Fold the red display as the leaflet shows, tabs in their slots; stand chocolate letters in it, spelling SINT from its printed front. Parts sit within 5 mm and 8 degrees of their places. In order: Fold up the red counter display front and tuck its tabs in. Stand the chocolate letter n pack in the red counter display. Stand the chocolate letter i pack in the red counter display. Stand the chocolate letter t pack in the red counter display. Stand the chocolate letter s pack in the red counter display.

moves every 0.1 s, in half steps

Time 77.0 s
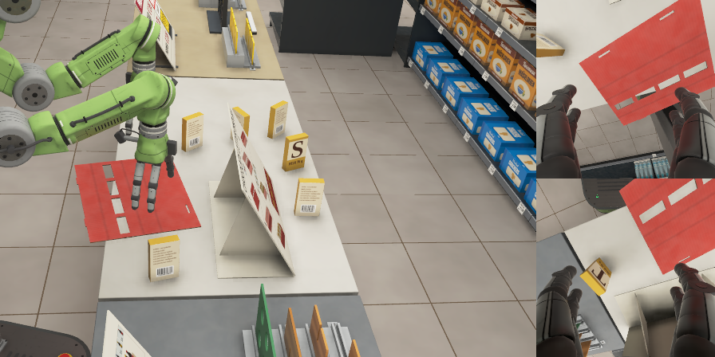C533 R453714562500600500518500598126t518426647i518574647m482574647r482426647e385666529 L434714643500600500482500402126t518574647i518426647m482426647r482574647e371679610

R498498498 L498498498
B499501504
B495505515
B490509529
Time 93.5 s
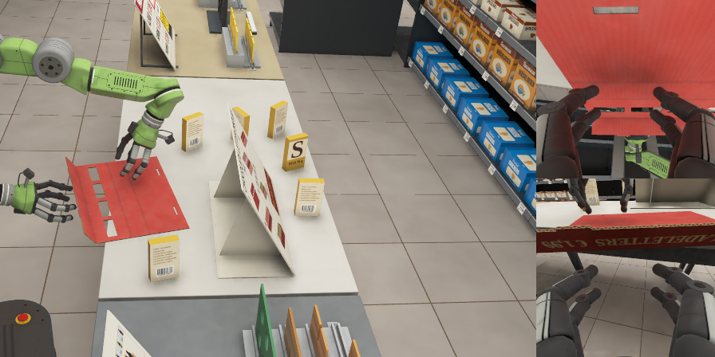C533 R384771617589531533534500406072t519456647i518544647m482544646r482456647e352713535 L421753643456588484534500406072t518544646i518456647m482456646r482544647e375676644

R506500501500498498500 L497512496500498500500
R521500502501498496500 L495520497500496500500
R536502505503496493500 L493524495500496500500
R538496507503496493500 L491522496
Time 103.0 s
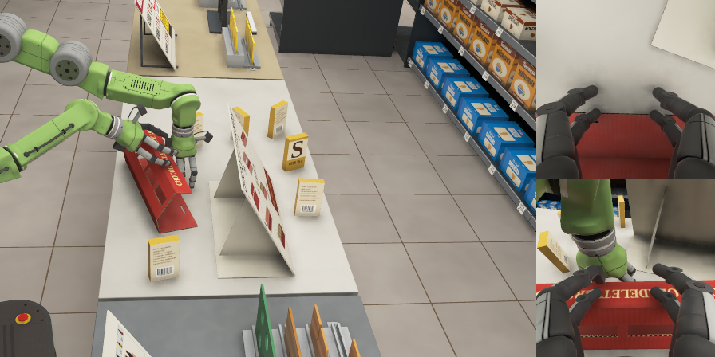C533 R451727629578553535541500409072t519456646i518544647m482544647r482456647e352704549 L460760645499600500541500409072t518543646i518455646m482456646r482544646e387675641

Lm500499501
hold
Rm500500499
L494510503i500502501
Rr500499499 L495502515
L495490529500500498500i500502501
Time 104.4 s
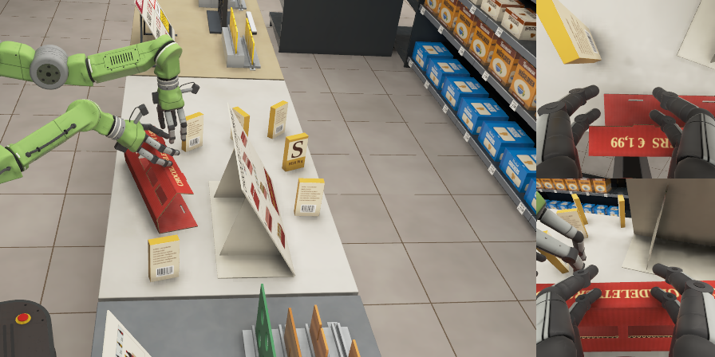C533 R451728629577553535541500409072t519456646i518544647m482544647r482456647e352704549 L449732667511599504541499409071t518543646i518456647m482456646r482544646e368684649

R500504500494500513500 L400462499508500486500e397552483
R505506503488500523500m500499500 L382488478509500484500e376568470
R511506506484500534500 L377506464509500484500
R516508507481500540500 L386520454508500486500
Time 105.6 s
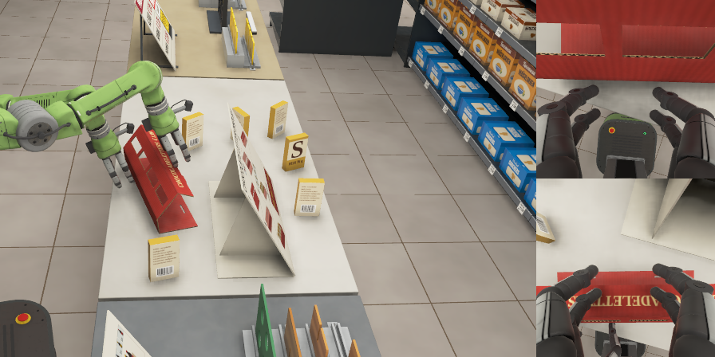C533 R457731632530594514542500409072t519456646i518544647m482544647r482456647e382685574 L418755637531594515541501409071t518543646i518456647m482456646r482544646e324709636

R511530504493500516500 L522516496490500514500
R516542507490500520500 L512508500491500516500
R516550507488500523500m500501500 L507504503491502518500
R513550506490500522500 L505502503491502518500t501501500
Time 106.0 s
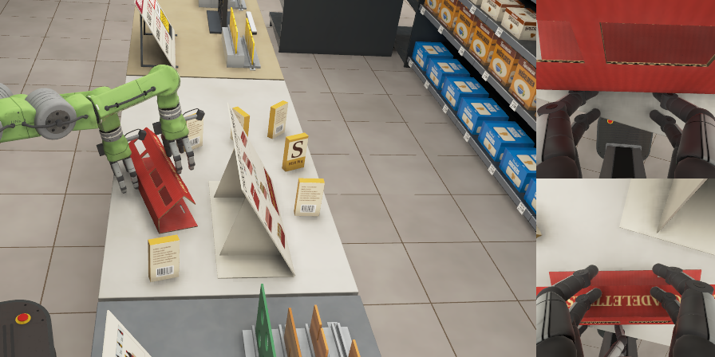C533 R461739634514599507541500409072t519456646i518544647m482544647r482456646e392679581 L422759635518598508541500409071t518543646i518456647m482456646r482544646e334707636

R509548504492500520500 L505500503491500518500
R505544503491500516500 L505502503491500518500
R502536500494500511500 L505502503494500513500t501501501
R502524500497500507500 L502502502496500509500
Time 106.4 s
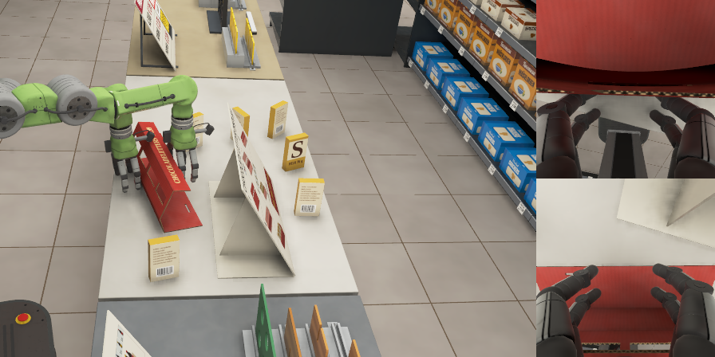C533 R462748634501600501541500409072t519456646i518544647m482544647r482455647e401673587 L423759636507600503541499409072t519544646i518456647m482456646r482544646e342704636

L498504500497500507500t499500500
Rr500501500 Lt499499500
hold
hold
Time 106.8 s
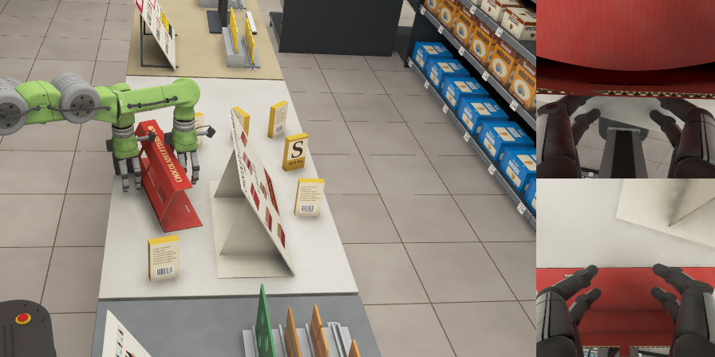C533 R462750634500600500541500409072t519456646i518544647m482544647r482456647e403672587 L423759636505600502541499409072t518544647i518456647m482456646r482544646e343704637

hold
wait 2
R497498496
hold
hold
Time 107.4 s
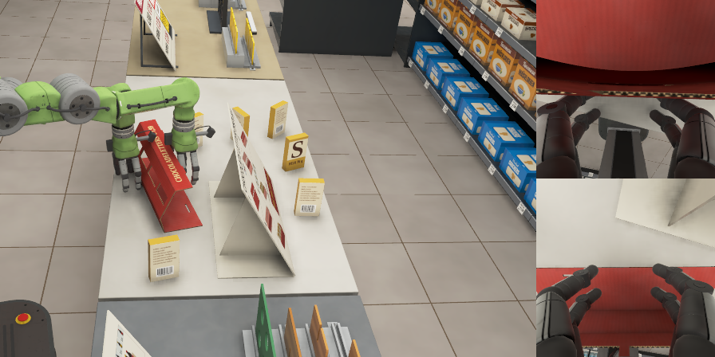C533 R462750634500600500541500409072t519456646i518544647m482544647r482456647e402673587 L423759636505600502541499409072t518544647i518456647m482456646r482544646e343704637

hold
R502490498e504500501 Lt501500499
R507480497e506502501 Le506500501
R513468493500502498500e508498499
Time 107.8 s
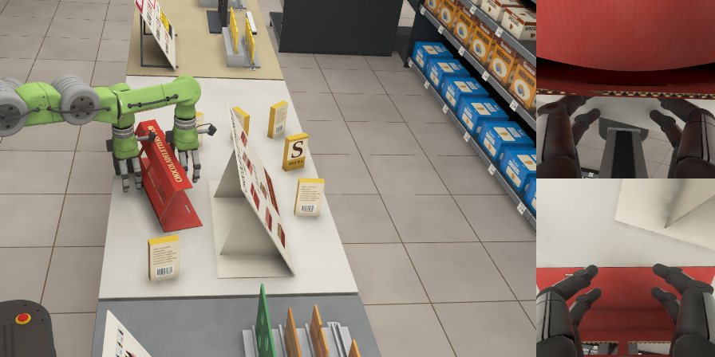C533 R464747634500600500541500409072t519456646i518544647m482544647r482456647e403673587 L423759636505600502541499409072t519544646i518456647m482456646r482544646e343704637

R515454491e506490497
R510440488501502496500e498492490
R507428482503500493500
R502426479502500491500 Lt499500500
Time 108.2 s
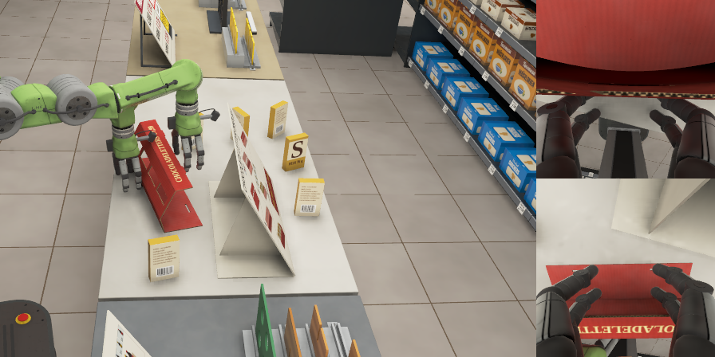C533 R466733631504600502540500408072t519456646i518544647m482544647r482456647e401672584 L423759636505600502541499409072t519544646i518456647m482456646r482544646e343703637

R494432479504500491500 Lt499500501
R477448478504500489500
R463468476504500489500
R455488478504500491500m500499500
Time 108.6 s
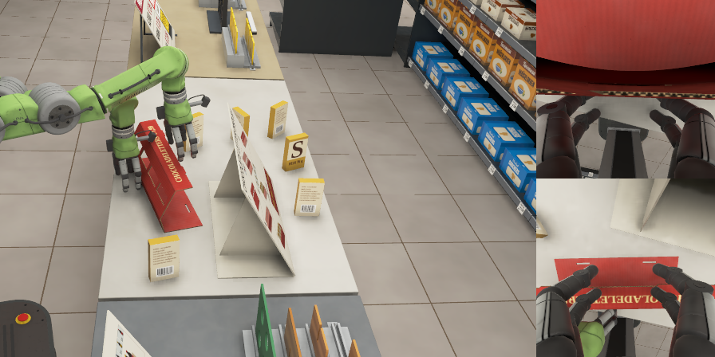C533 R461723626513599506540501408072t519456646i518544647m482544647r482456647e393675578 L423759636505600501541499409072t518544647i518456647m482456646r482544646e343703637

R455502480503500493500
R469514486
R484520493
R496520499 L498504500500500502500
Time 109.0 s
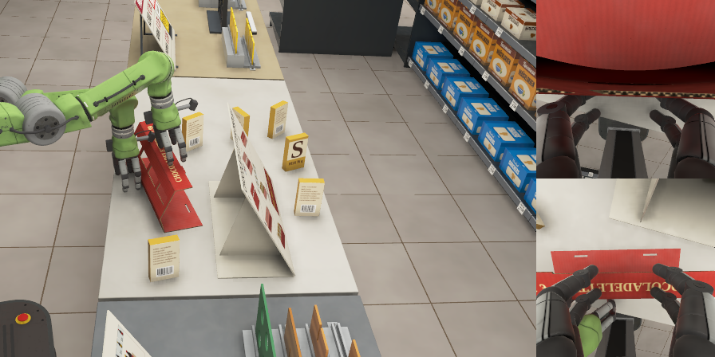C533 R456726624515599507540500408072t519456646i518544647m482544647r482456647e386681574 L423759636505600502541499409072t518544647i518456647m482456646r482544646e343703637

R502520502 L498502500502500498500
R509518504 L498496498506502489500
R511518506498500502500 L501486496510502478500
R509516504 L506484489512502475500
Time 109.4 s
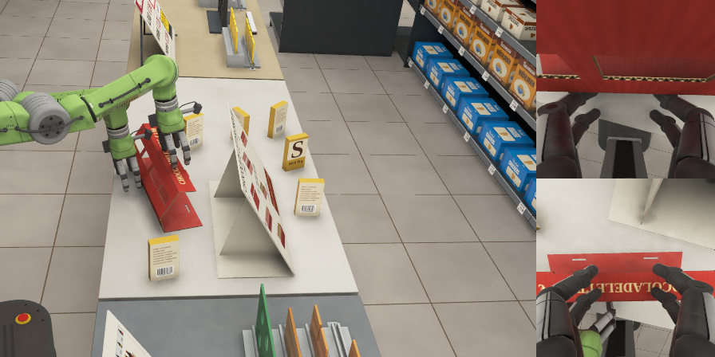C533 R458729625514599506540500408072t519456646i518544647m482544646r482456646e388681575 L424758635516598507540500408072t518544647i518456647m482456646r482544646e338705636

R509514502 L511486482510502478500
R509516502500500502500 L512492479506500487500
R509518502498500502500 L513496481
R509522504499500504500 L512498488
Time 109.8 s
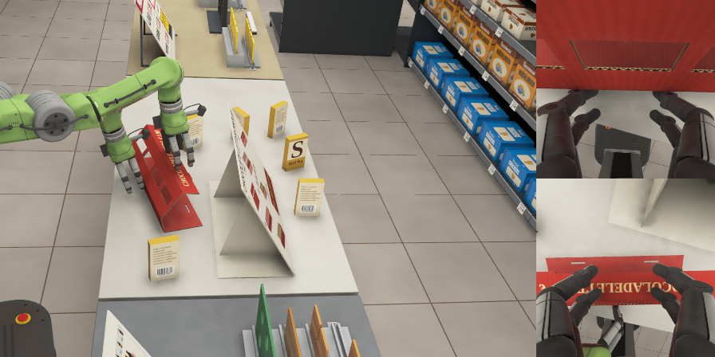C533 R461731626513599506540500408072t519456646i518544647m482544646r482456646e391680577 L426756631524597510540500408073t518544647i518455647m482456646r482544646e335706635

R509524504499500504500 L509498496
R507522503r500499501 L506498501t501501500i500502500
R502520502m500499501 L504498501
R498516498498500502500 L504498499i500503500
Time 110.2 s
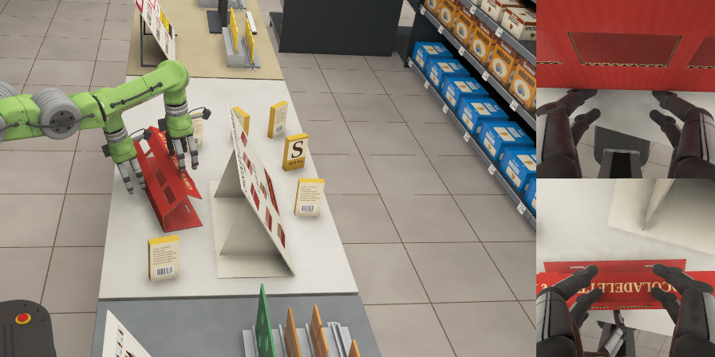C533 R463733627512599505540500408072t519456646i518544647m482545647r482457647e394679578 L427756631524597510540500408073t518543647i518454647m482456646r482544646e337706634

Li500504500
Lt501502499
R493512497500500500500
Rm500499500 Li500505500
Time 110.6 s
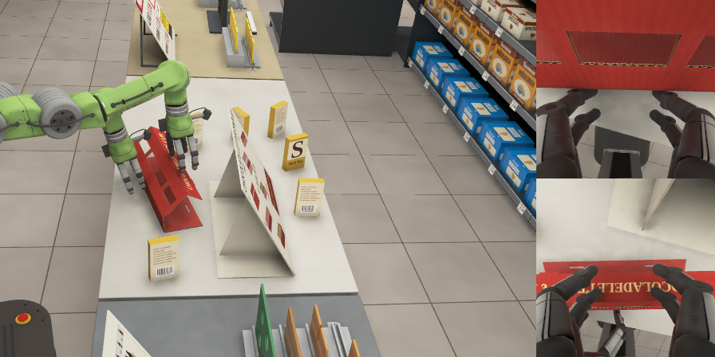C533 R463733627511599505540500408072t519456646i518544647m482544647r482456647e394678579 L427756631524597510540500408072t519543646i518455646m482456646r482544646e337706634

Lt500503500
Rr500498500
R496516499498500502500 L504498501
R500522500 L504498501498502502500i500504500
R504528501499500504500 L506500501497502507500i500505500
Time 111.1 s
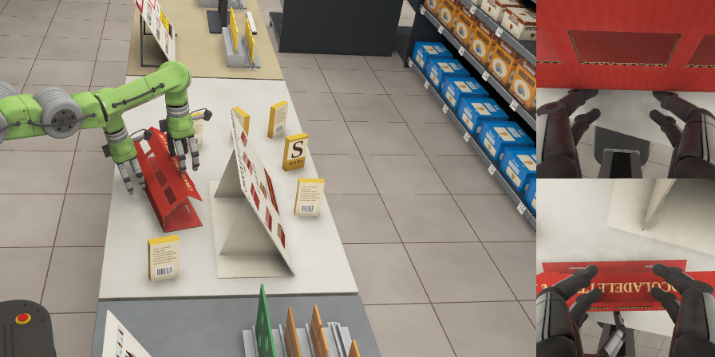C533 R464734627511599505540500408072t519456646i518544647m482544647r482456646e395678579 L427756631523597510540500408072t518544646i518455646m482456646r482544646e337706634

R507534503497500507500 L509502502496500509500t501503501
R507536503497500507500 L509502502494500511500
R505538503497500507500 L509504502494502511500
R502540502497500507500 L509506502496502511500
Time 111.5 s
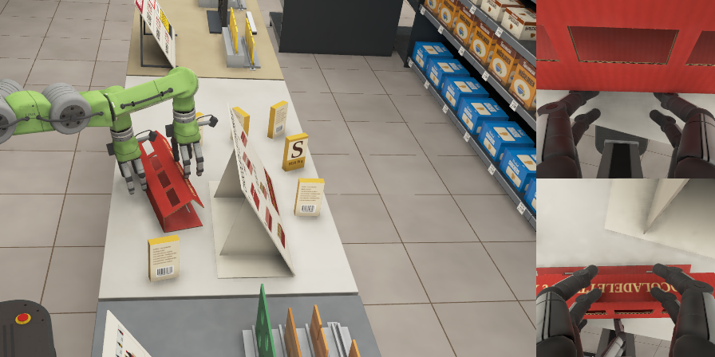C533 R467739629507600503540500408072t519456646i518544647m482544647r482456646e400676582 L428757631515599506540499408072t518545647i518457646m482456646r482544646e342704635

R500542500496500509500 L509510504494500513500
R498544500496500509500r500498501 L509512504494500513500i500502501
R496542501498498509500 L509510506494500513500t501501500
R494534499498498509500 L509508506t501500500i500500501
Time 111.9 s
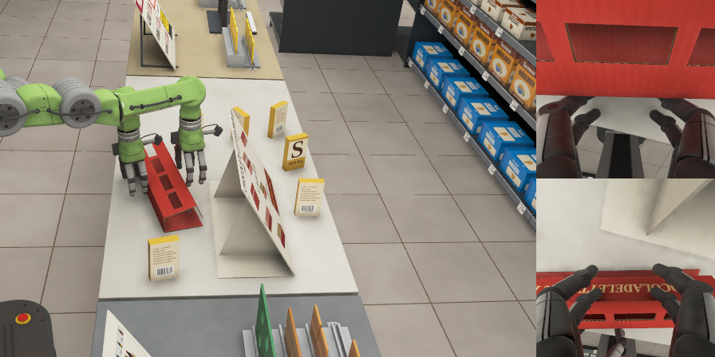C533 R468746629502600501539500408072t519456646i518544647m482544647r482457647e405673585 L429759631506600502539499408071t518546647i518458647m482456646r482544646e348702635

R489528496 L507506507499500504500
R487522496497498505500
R487518496 L507504505
Rr500497501 Lt501499500i500499500
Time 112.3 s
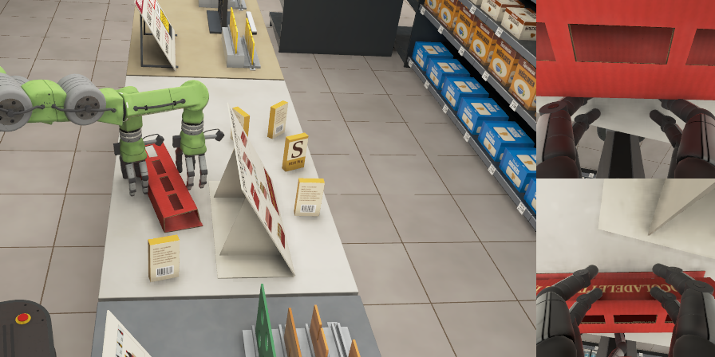C533 R468748629499600500539501408072t519456646i518544647m482544647r482457647e407672586 L429759631505600501539499408072t518545646i518458647m482456646r482544646e349701635

hold
Rr500496501 Lt501499501
Rr500496500
Rm500500499
R487512496
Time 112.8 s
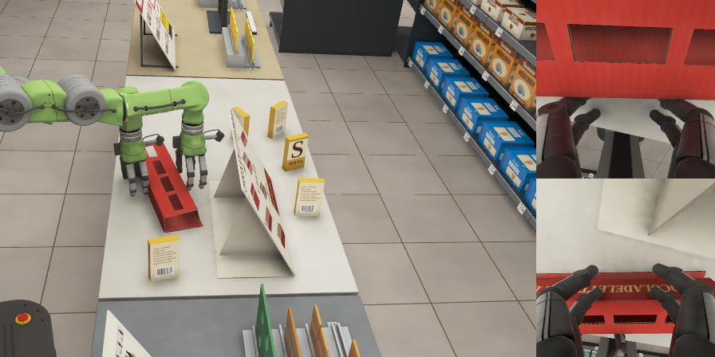C533 R468749629499600500539501408072t519456646i518544647m482544646r482457647e407672586 L429759631505600501539499408072t518544647i518456647m482456646r482544646e349701635

R487514496497498505500r500496500
R487516496 L508504509502500502500t501500500
R485516495497498505500m500501500r500495500 L508504509502500500500
R485518495497498507500 L507504507502500500500i500499500
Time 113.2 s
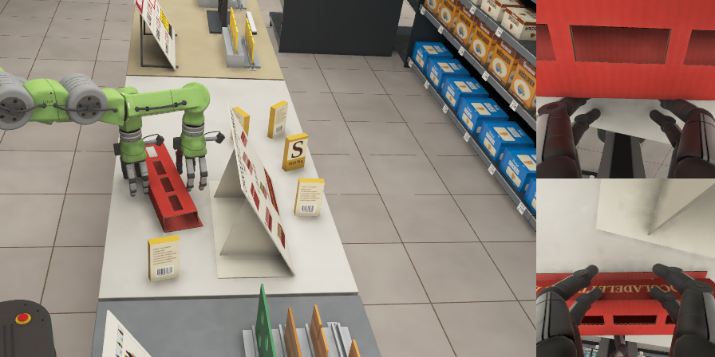C533 R468750629498600500538501408072t519456646i518544647m482543646r482456647e407672586 L429759631506600501538499408072t518544647i518456647m482456646r482544646e349702635

R483518495495498507500m500501501 L507502507502500500500
R483516495e503506504 L507502507502500500500
R483514495497498507500e498514502 L507502507502498498500e512498500
R480514494e500506502 L507500507502498498500e506500501
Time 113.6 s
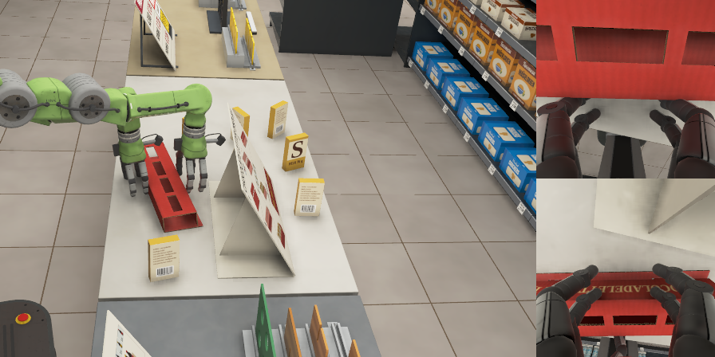C533 R468751629496600499537500407072t519456646i518544647m482543647r482456647e409672587 L429759632509600502538499407072t518544647i518456647m482456646r482544646e347703635

R480512494497496507500e500498502 L507500507504498499500t501500500e508500500
R481512495497496507500 L507498507504498499500
R478514494m500502500 L509498506502498500500
R478512494497496507500
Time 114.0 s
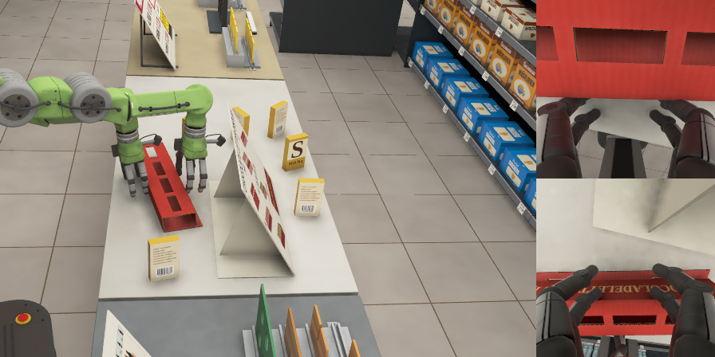C533 R468751629495600498537500407072t519456646i518544647m482543647r482456647e409671587 L429759632511599504537499407072t518544647i518456647m482456646r482544646e346704635

L509498506502498500500
R478514494 L509498506
hold
Rm500502500
Lm500500501
Rm500503500 Li500501500
hold
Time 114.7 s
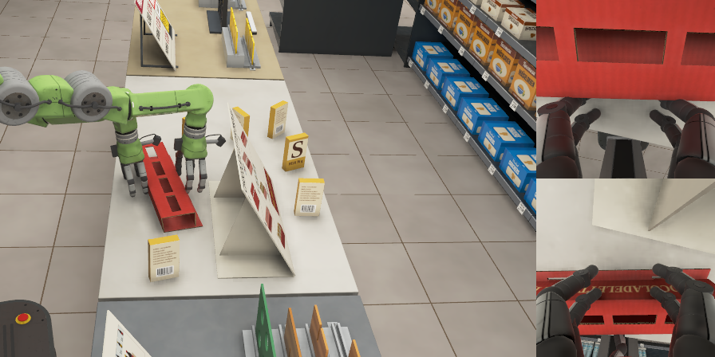C533 R468751628494600498537500407072t519456646i518544647m482543647r482456647e410670587 L429759632512599504537500407072t518544647i518456647m482456647r482544646e345704635

R483514495498498502500
L509498506499498504500
R485514495498498502500
R487514496500498500500m500503499 L509498506499498504500i500499500
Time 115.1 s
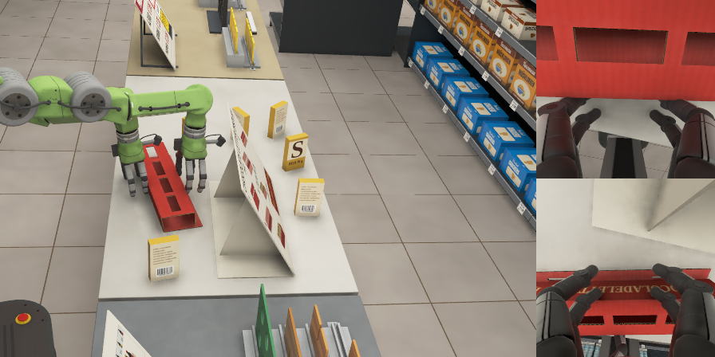C533 R468751628494600498536500407072t519456646i518544647m482544647r482456646e410671587 L429759632510599503536500407072t518544647i518456647m482456647r482544646e346703635

R487514496500498500500 L507498507499498506500i500499500
R489512496500498500500 L507498505499500506500i500499500
R489512498 L507498507499500506500i500500499
R489512498500498498500 Li500501500
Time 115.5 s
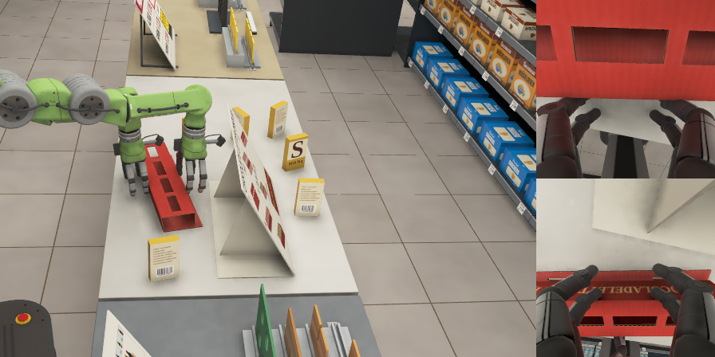C533 R468751629496600499536501407072t519456646i518544647m482545646r482456646e409672586 L429759632507600502535500406072t519544647i518456646m482456647r482544646e348702635

R489512498m500502501 L505498505499498504500
R489512498 Li500500501
R489514496
R487516496
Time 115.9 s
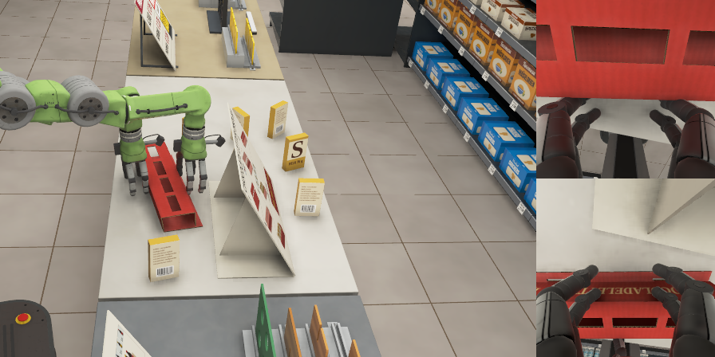C533 R468752629497600500536501407072t519456646i518544647m482546647r482455646e408673586 L429759632506600502535499406072t519544647i518456647m482456647r482544646e348702635

R487518496m500500501r500497501
R485518497m500499500 L507500505
Rr500498501
Rm500498500
Li500500499
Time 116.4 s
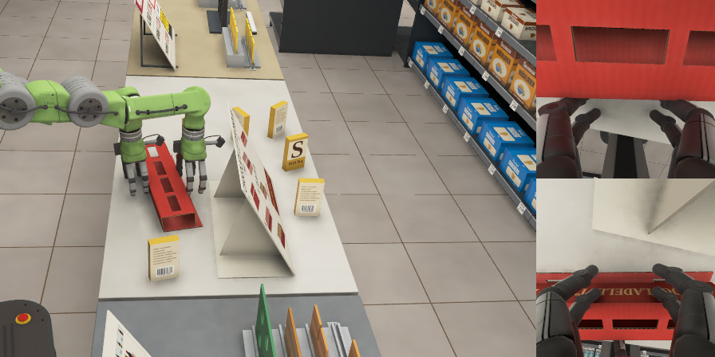C533 R468752629497600500536501407072t519456646i518544647m482546647r482455647e408673586 L429759632507600502535499406071t519544646i518456646m482456647r482544646e348702635

Rm500497500 Lt500500499
Rr500499501 Lt499500500
hold
Rm500497500 Lt500501500
R487512496498498500500m500496500 L505498505499500504500
R487508496498500500500
R487506496498500498500r500500501 L503500506499500504500
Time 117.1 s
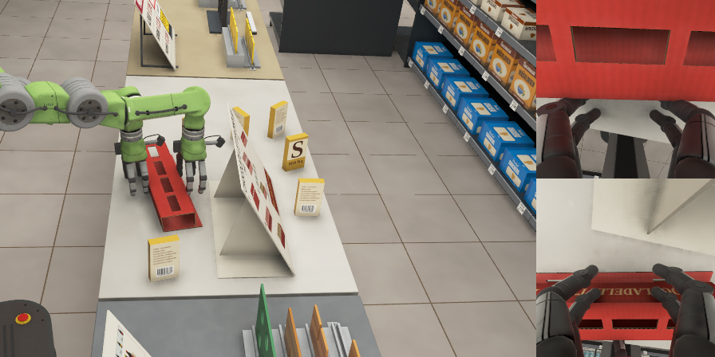C533 R469752629498600500535501406072t519456646i518544647m482545647r482454647e408674586 L429759633506600501535499406071t518544646i518456646m482456647r482544646e349702636

R487506496498500498500m500496500r500501500 L503500506499500506500t501500501i500500501
R489504498 L501500504
R492506500500498500500 L501500504501500504500t501500501
R492506500500498498500 L500502502
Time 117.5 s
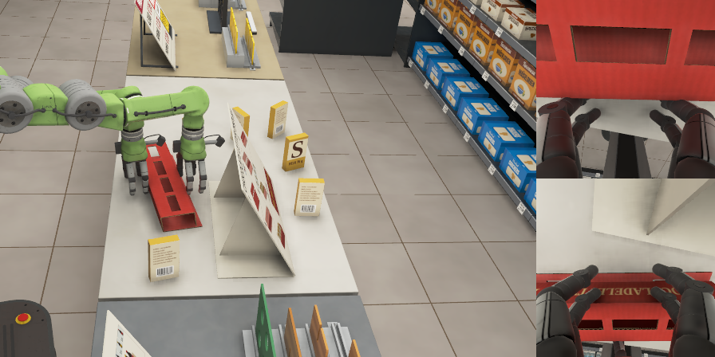C533 R469752629499600501535501406072t519456646i518544647m482544647r482455647e407675585 L429759633504600501534500406073t519545647i518456647m482456647r482544646e349701636

Rr500501500 L500502502499500504500
R492504500r500502500
hold
R493504497r500502500 Lt500499500
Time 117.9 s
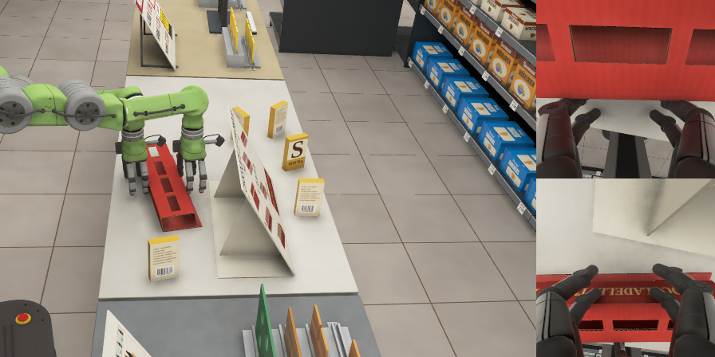C533 R469752629500600500535500406072t519456646i518544647m482543647r482455647e406676585 L429759633503600501534500406073t519545647i518456647m482456647r482544646e350701636

Li500500499
Rm500499500 Lt500498499
hold
R491506498r500503500 Li500499500
R491508498m500501500
R491510496498500502500
